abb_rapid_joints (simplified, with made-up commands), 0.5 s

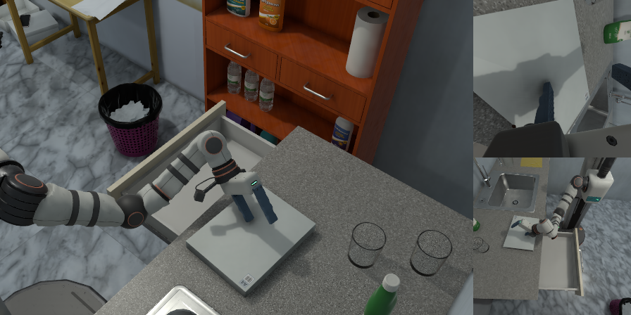R joints 48 27 69 -26 -109 -21, 450 -518 956, -10 -68 -73, -11 -72 69, 96. Torso joints 689. Camera -204 -977 2035, 54 42 -73, 63 -78 2
MoveAbsJ [47.8,26.9,68.5,-26.4,-108.5,-21.4], v10, fine, tool0;
g_MoveTo 96.0;
Set_torso [688.9];

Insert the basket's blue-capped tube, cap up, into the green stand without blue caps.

MoveAbsJ [54.4,16.2,59.4,-35.0,-107.5,-17.5], v150, fine, tool0;
